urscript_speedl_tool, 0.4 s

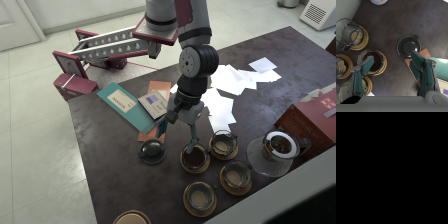R 22 519 256, -19 92 -34, -82 3 57, 90. Camera 608, 0 82 57, 100 0 0

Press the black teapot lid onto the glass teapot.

speedl(in_tool([0.049, 0.114, 0.045, -0.19, -0.43, 0.47]), a=5)
rq_move(64)
